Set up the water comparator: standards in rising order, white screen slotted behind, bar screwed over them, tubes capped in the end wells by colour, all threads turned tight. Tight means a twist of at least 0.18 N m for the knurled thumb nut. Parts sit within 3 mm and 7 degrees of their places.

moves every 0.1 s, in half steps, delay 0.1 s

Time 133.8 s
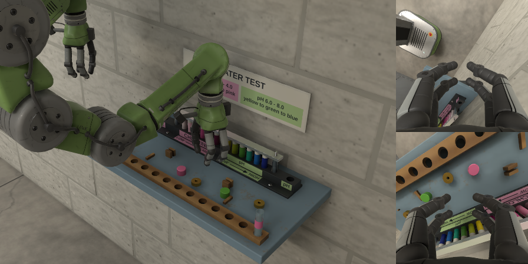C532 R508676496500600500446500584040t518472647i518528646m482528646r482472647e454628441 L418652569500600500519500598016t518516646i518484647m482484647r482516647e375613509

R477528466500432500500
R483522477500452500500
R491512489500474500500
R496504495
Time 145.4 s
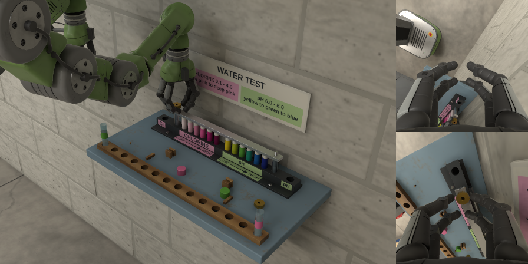C532 R489667544500600500587500549036t518475647i518527647m482518645r482483645e456612474 L417652569500600500519500598016t518516646i518484647m482484647r482516647e375613509

R501470493501498502500t501498500
R513472479500486500500i500499500r500496501
R527482462500472500500
R543496442500456500500m500501500
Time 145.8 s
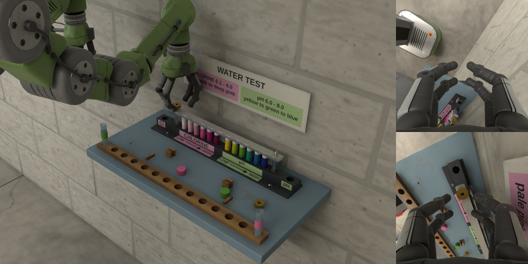C532 R491662542500600500584500554040t519472647i518528647m482527647r482473646e458612472 L417652569500600500519500598016t518516646i518484647m482484647r482516647e375613509

R555504426500444500500
R562510417498438501500
R563510414498436501500
R562510417500434500500
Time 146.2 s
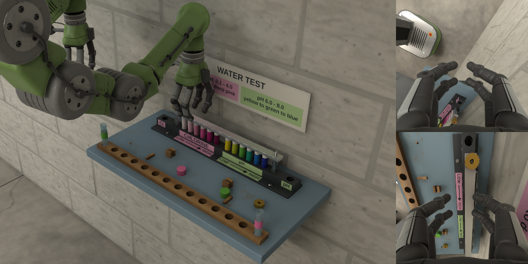C532 R502663527500600500556500583040t519472647i518528646m482528647r482472646e462617462 L417652569500600500519500598016t518516646i518484647m482484647r482516647e375613509

R558510418500434500500
R557510421499434498500
R557510419499434498500
R557508419499434498500
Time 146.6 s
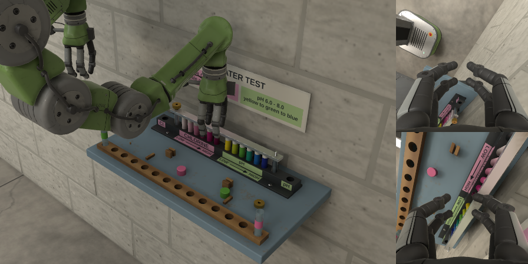C532 R514665513500600501518499598040t519472647i518528646m482528647r482472646e464619455 L417652569500600500519500598016t518516646i518484647m482484647r482516647e375613509

R555508420497432499500
R553510421497434499500
R552510419500434500500
R551510417500434500500
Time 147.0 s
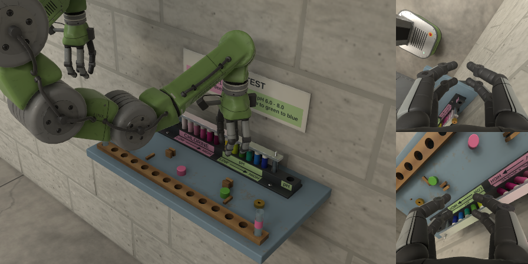C532 R527668494500600500466500594040t519472647i518528646m482528647r482472646e468620445 L417652569500600500519500598016t518516646i518484647m482484647r482516647e375613509

R550510418499434498500
R547512421499436498500
R542518425499440498500
R533534440497452499500e513496479
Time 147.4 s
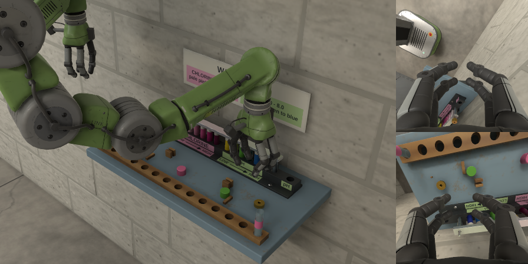C532 R538670478500600501427499568040t519472647i518528646m482528647r482472646e472620438 L418652569500600500519500598016t518516646i518484647m482484647r482516647e375613509

R521548458497468499500e509502485
R510550478500482500500e503508492
R503542492e501510497
R499522498
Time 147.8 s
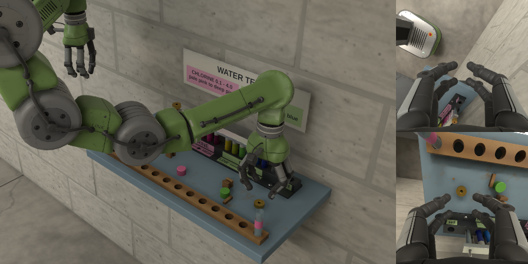C532 R542680470499600500414499551040t519472647i518528646m482528647r482472646e473621436 L418652569500600500519500598016t518516646i518484647m482484647r482516647e375613509

R497506499
hold
hold
hold
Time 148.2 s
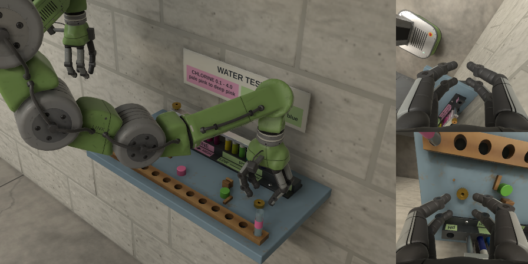C532 R542682470500600500414499552040t519472647i518528646m482528647r482472646e473621436 L418652569500600500519500598016t518516646i518484647m482484647r482516647e375613509

hold
hold
R496498502
hold
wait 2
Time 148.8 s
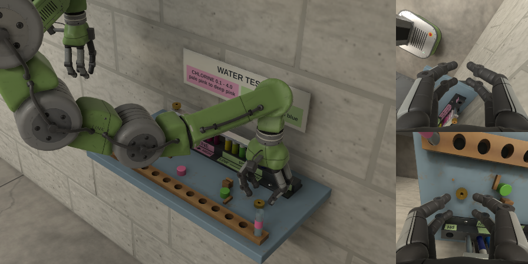C532 R542682470500600500414500552040t519472647i518528646m482528647r482472646e472621436 L418652569500600500519500598016t518516646i518484647m482484647r482516647e375613509

R497510499
R496522500
R496524500
R497516499
hold
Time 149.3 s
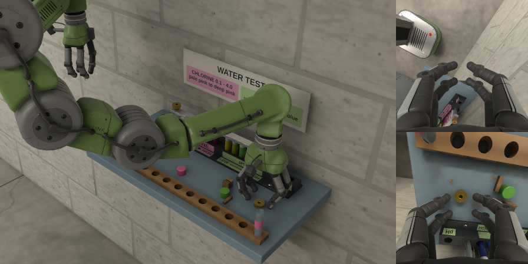C532 R541686470499600500414500552040t519472647i518528646m482528647r482472646e472622436 L418652569500600500519500598016t518516646i518484647m482484647r482516647e375613509

hold
R499498498
hold
Rt500503500i500497500m500497500r500503500 Lt500503500i500497500m500497500r500503500
Rt500509500i500492500m500492500r500508500 Lt500509500i500492500m500491500r500508500
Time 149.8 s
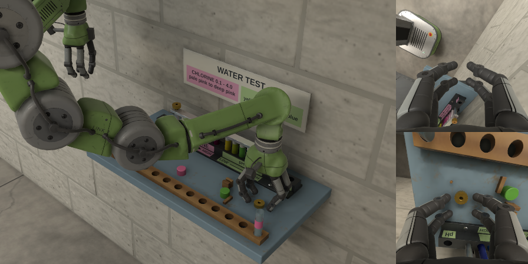C532 R541687470500600500414500552040t519472647i518528646m482528647r482472647e472622436 L418652569500600500519500598016t518516646i518484647m482484647r482516647e375613509

Rt500512500i500488500m500488500r500512500 Li500492500r500509500
Rt500512500i500488500m500488500r500512500 Li500494500
Rt500503499i500496499m500496499r500504499
Rt500506497i500490496m500492496r500508496
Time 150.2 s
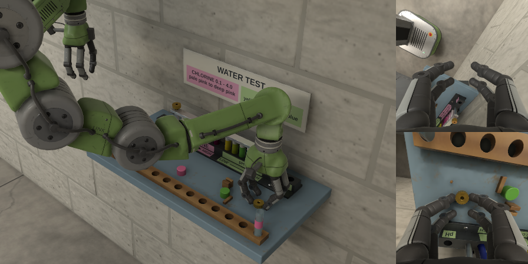C532 R542687470500600500414500552021t519482647i518520647m482516647r482484647e472622436 L418652569500600500519500598033t518525646i518476647m482476647r482525647e375613509

Rt500511494i500483492m500487493r500513493
Rt500513494i500481492m500485493r500514493
R498494501t500514495i500481493m500489496r500511496 L499498498500498500500
R498478501i500481493r500507498 L507498497500488500500
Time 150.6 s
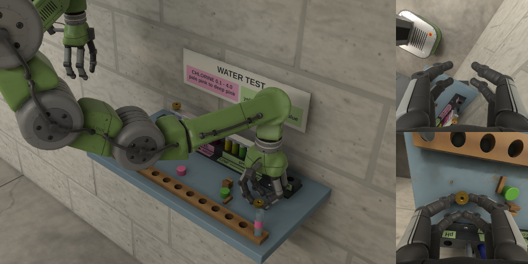C532 R541687470500600500414500552019t519483646i518518646m482506641r482494641e472622436 L418652569500600500519500598033t518525646i518475647m482475647r482525647e375613509

R498458501499494498500e503496503 L522498495500474500500e513492505
R498436512500474500500e506478508 L545502494500450500500e524490509
R499426522500450500500e513466516 L566508491502428499500e537504515
R503436532500428500500e516462522 L580512488502410499500e547516519
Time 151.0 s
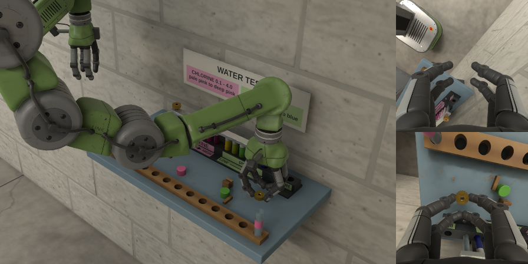C532 R542677472500600500409500541019t519483646i518518646m482506642r482494642e473618437 L424652568499600500493500600033t518525646i518475647m482475647r482525647e380612511

R502458536498416501500e517466523 L583516486499400498500e552518519
R502468536500410500500 L585512485499396498500
R502474534500410500500 L582512482501396497500
R500478530500410500500 L578512479501396497500
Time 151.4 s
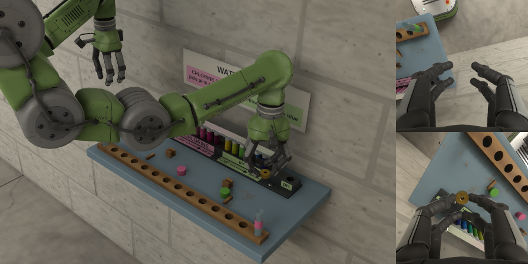C532 R542669479500600500402500482019t519483646i518518646m482506642r482494642e475612442 L442655565499600499430500571033t518525646i518475647m482475647r482525647e391615514

R501478528500410500500 L575512477501398497500
R503478527500410500500 L576512474501398497500
R505478526500410500500 L576514474502398499500
R506478524502408499500 L577514471499396498500
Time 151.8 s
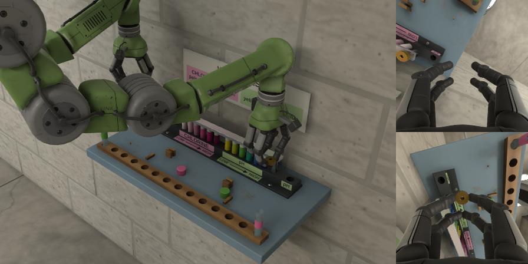C532 R543664486500600500433500426019t519483646i518518646m482506642r482494642e478606446 L459658561499600500400499505033t518525646i518475647m482475647r482525647e402615515

R508480523502410499500 L575512468499396498500
R509480522500412500500 L574512464501398497500
R511484519500418500500 L570512466501404497500
R506502513500442500500 L557510471501422497500
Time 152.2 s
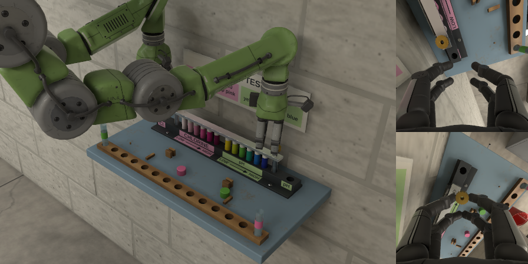C532 R546661491500600500491500400019t519483646i518518646m482506642r482494642e481600449 L476662554499600500422499437033t518525646i518475647m482475647r482525647e412610514

R502516506502468499500 L541510478501444497500
R496514502 L520518487501470497500
L504524494499488498500
R496498500499500498500 L496516500
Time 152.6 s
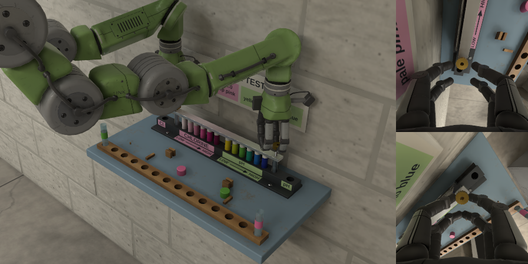C532 R547663492499600501512501401019t519483646i518518646m482506642r482494642e482600449 L484665550499600500448500415033t518525646i518475647m482475647r482525647e416607513

hold
hold
hold
hold
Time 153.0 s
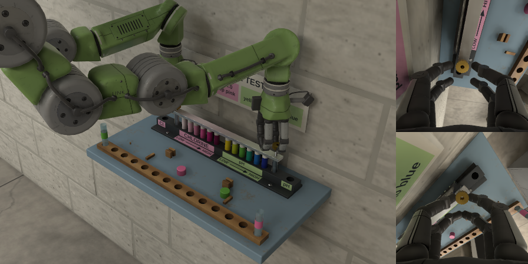C532 R547663492500600500512500401019t519483646i518518646m482506642r482494642e482601449 L484667550500600500448500414033t518525646i518475647m482475647r482525647e416607513

hold
R497496497 L493498499
R495496498
L494498501
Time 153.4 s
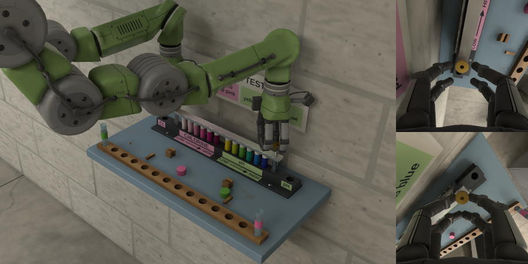C532 R547663492500600500512500401019t519483646i518518646m482506642r482494642e482601449 L483667550500600500448499414033t518525646i518475647m482475647r482525647e415608513

hold
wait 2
R496500500t500519491i500472487m500485492r500515492 Lt500495500i500506500m500506500r500493500
R496504500t500521490i500469485m500482490r500518490 Lt500489500i500511500m500511500r500488500
R494508501t500523489i500468484m500481489r500519489 Lt500496500i500503499m500503499r500497499
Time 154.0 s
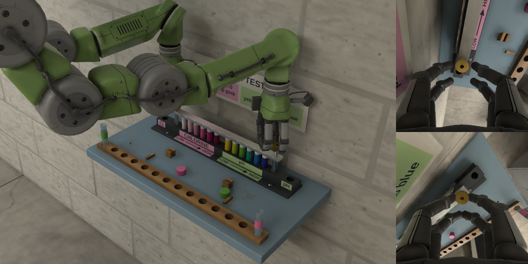C532 R547664492500600500512500401018t519483646i518518646m482505642r482495642e481601449 L483667551500600500448500414028t518522646i518478647m482478647r482522647e415608513

R496510500 Lt500494498i500510497m500510497r500490496
R496512500 Lt500487494i500521491m500519492r500481491
R497508499500508500500 L496498500500508500500t500479490i500532484m500529485r500471485
R498502505500548500500 L500496504500546500500m500523488r500477488
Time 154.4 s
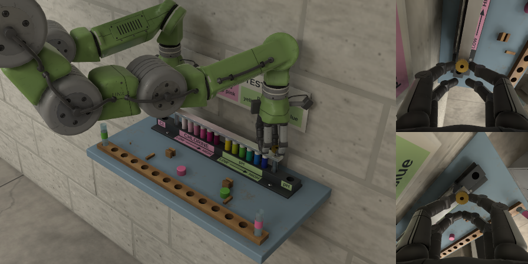C532 R546666492500600500512500401018t519484646i518517646m482505642r482495642e481602449 L483667551500600500448500415019t518517646i518482646m482493642r482507642e415608513

R499498513500592500500 L506496508500588500500t500478490i500532484r500482491
R503496516500616500500 L510496509499612498500
R504496515499620498500 L511496506499614498500
R507498512499620498500 L512496503502616499500
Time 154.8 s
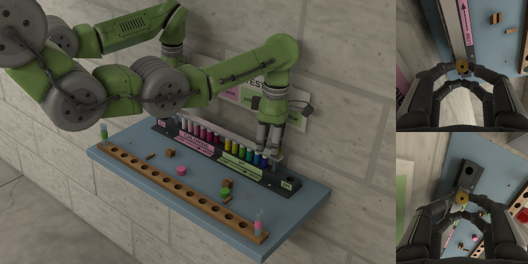C532 R547667495499600500450500414017t518484646i518517646m482505642r482495642e483603452 L485667552500600500408500461018t519517645i518483646m482494642r482505641e418604515

R511498510500622500500 L513496499502616499500
R513496505500622500500 L513496494500616500500
R513496501500622500500 L512496493500616500500
R514498498499622498500 L510496489500616500500
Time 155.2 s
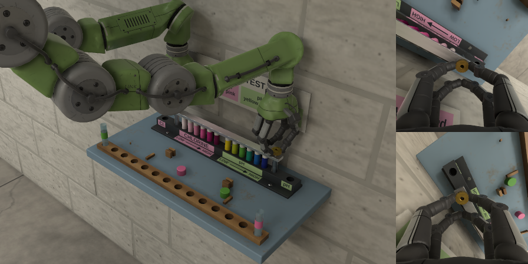C532 R550667497500600500401499483017t518484646i518517646m482505642r482495642e486602454 L489667552499600500409499541018t519517646i518483646m482494642r482505641e421599515

R513496494499620498500 L507496486499616498500
R510496489500622500500 L504496483500616500500
R510498487502622499500 L501496482500616500500
R506496484500622500500 L497496482500616500500
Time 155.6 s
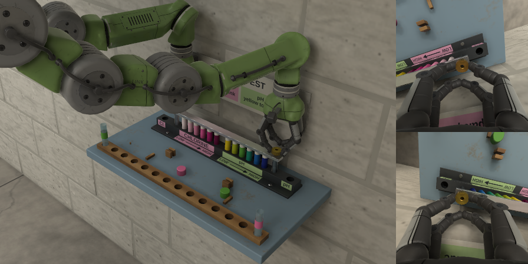C532 R554667496500600500417500555017t518484646i518517646m482505642r482495642e488602454 L491667550500600500460500591018t519517646i518483646m482494642r482505641e422597515

R503496481500622500500 L494496481500616500500
R498498481500620500500 L490496482500614500500
R496496480500620500500 L487496484500616500500e492516491
R491496480500622500500 L485496485500616500500e490518491
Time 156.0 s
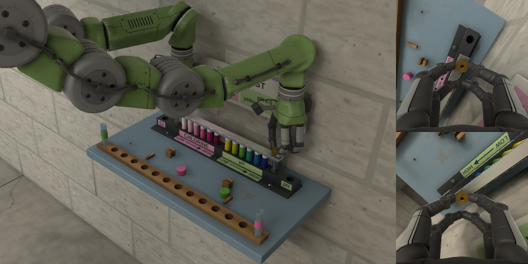C532 R556667492500600500499500600017t518484646i518517646m482505642r482495642e489605451 L491667546500600500549500587018t519517646i518483646m482494642r482505641e420600512

R488496481500622500500 L481496486500616500500e491516493
R483496486500622500500 L479496492500616500500
R481498486500622500500 L480496493500610500500
R479496492500620500500 L485496496500570500500
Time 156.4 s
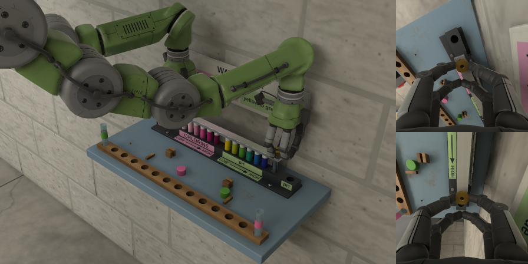C532 R554667489500600500577500564017t518484646i518517646m482505642r482495642e486610449 L488667544500600500597500523018t519517646i518483646m482494642r482505641e417604510

R478496494500612500500 L491496499500528500500
R484496498500572500500
hold
hold
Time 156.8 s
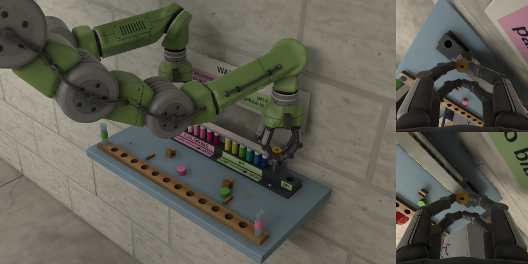C532 R551667488500600500600500506017t518484646i518518646m482505642r482495642e484612448 L487667544500600500600500501018t519517646i518483646m482494642r482505641e417604510

R496496500500500500500
hold
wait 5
R498496501498488501500t500512495i500483493m500490495r500510495 L496494500498488501500t500489496i500517494m500510496r500491496
R501494502496472500500t501500500i500499500m500499500r500501500 L498494501496472500500t501500500i500501500m500501500r500499500
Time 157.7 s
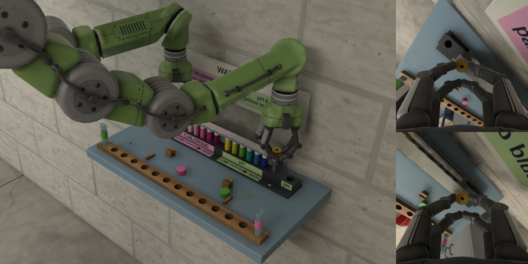C532 R551667488500600500600500506017t518484646i518518646m482505642r482495642e485612448 L487667544500600500600500502018t519517646i518483646m482494642r482505641e417604510

R506494504489436496500t500499500i500501500m500501500r500499500 L503494503490438498500t500501500i500499500m500499500r500501500
R509494507486402493500t500499500i500501500m500501500r500499500 L507494506487406495500i500498500m500499500r500501500
R508494509488386492500t500499500i500501500m500502500r500498500 L508496509488390492500t500501499i500498499m500499499r500502499
R507496512492382492500t500498500i500502500m500502500r500498500 L507498510492388492500t500502500i500498500m500498500r500502500
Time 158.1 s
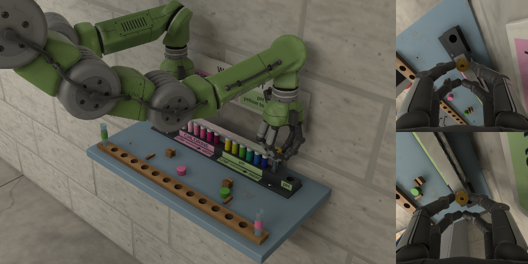C532 R553667489504600494583500555023t519481647i518520646m482507643r482493643e485609451 L489666545504600493586500550023t519519646i518481647m482492643r482507642e417603513

R505496511496382495500t500498499m500503500r500497500 L504496509496388495500t500502500i500498500r500502500
R505494511499382498500i500501500 L502496510497388499500t500500499
R501494513500382500500m500505501r500495501 L501496513500386500500t500499500m500494502r500507502
R497498514500382500500m500508502r500492502 L499496513500388500500t500500501m500491503r500510503
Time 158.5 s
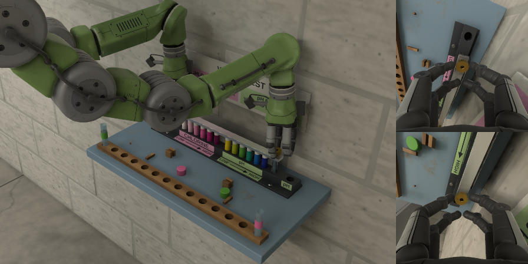C532 R555666492511599499514500599027t519479646i518522647m482510643r482490643e483611450 L491666547511599497523500597026t519521645i518479646m482490642r482509642e415607512

R493498514500382500500t500500501m500508503r500492503 L496498515500388500500t500501501r500509503
R488498514500382500500m500507503r500493503 L493498514500388500500m500494502r500506502
R486498513500382500500m500505502r500495502 L488498514500386500500m500496501r500504501
R484498509500382500500 L485498511500386500500m500497501r500503501
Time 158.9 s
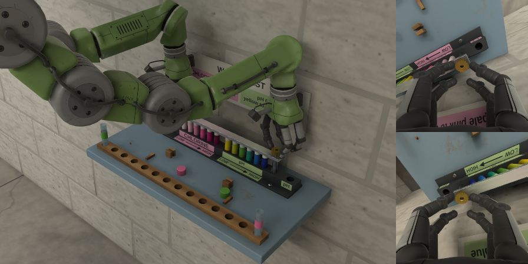C532 R554666495509599506443500582027t519478647i518522647m482518646r482482645e483610449 L491666550510599505455500589027t519521646i518479646m482482645r482518645e416608512

R483496507502380499500m500502500r500498500 L483498507502386499500t500501500m500497501r500503501
R482496503502382499500 L483498505502388499500
R480496500500382500500m500501500r500499500 L482498503500388500500
R481498497500382500500e515470509 L481498502497388499500
